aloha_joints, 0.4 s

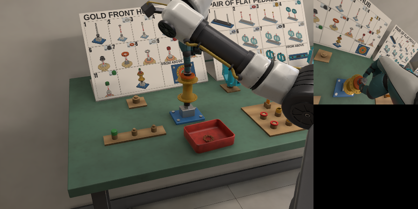R joints 19 20 101 -15 -104 59, 457 -431 160, 0 0 -100, 36 -93 0, 9, tips 15 29 124, 16 62 125, 7 45 62, -10 43 56, -22 41 51. Torso joints 457. Base. Camera 164 245 458, 44 -75 -50, -87 -49 -4
[0.339, 0.350, 1.760, -0.259, -1.818, 1.029, 0.09, 0.015, 0.029, 0.124, 0.016, 0.062, 0.125, 0.007, 0.045, 0.062, -0.010, 0.043, 0.056, -0.022, 0.041, 0.051, 0.457, 0.000, 0.000, 0.000]

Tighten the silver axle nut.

[0.073, 0.788, 1.971, 0.487, -1.380, 0.585, 0.16, 0.015, 0.025, 0.124, 0.015, 0.067, 0.125, 0.006, 0.044, 0.070, -0.010, 0.041, 0.062, -0.021, 0.039, 0.055, 0.457, 0.000, 0.000, 0.000]
